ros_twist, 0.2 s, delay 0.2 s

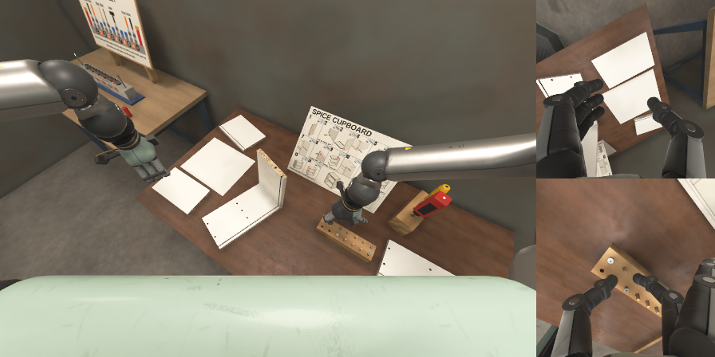R 378 -249 89, 0 1 -100, 18 -98 -1, 21, tips 0 -21 145, 23 101 131, 0 18 147, -23 101 131. L 495 357 277, 23 9 -97, 87 44 24, 64, tips 0 41 145, 23 -40 147, 0 -40 147, -23 -39 147. Base. Head 0 57. Camera 124 1 774, 54 0 -84, 0 -100 0

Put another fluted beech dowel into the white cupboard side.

right_twist: {linear: {x: -0.001, y: -0.004, z: -0.050}, angular: {x: 0.00, y: 0.00, z: 0.00}}
right_gripper: {position: 0.022}
right_thumb: {thumb_x: 0.000, thumb_y: 0.000, thumb_z: 0.000}
right_index: {index_x: 0.000, index_y: 0.000, index_z: 0.000}
right_middle: {middle_x: 0.000, middle_y: 0.000, middle_z: 0.000}
right_ring: {ring_x: 0.000, ring_y: 0.000, ring_z: 0.000}
left_twist: {linear: {x: 0.000, y: 0.000, z: 0.000}, angular: {x: 0.00, y: 0.00, z: 0.00}}
left_gripper: {position: 0.063}
left_thumb: {thumb_x: 0.000, thumb_y: 0.000, thumb_z: 0.000}
left_index: {index_x: 0.000, index_y: 0.000, index_z: 0.000}
left_middle: {middle_x: 0.000, middle_y: 0.000, middle_z: 0.000}
left_ring: {ring_x: 0.000, ring_y: 0.000, ring_z: 0.000}
cmd_vel: {linear: {x: 0.000, y: 0.000}, angular: {z: 0.00}}
head: {pan: 0.00, tilt: 0.00}
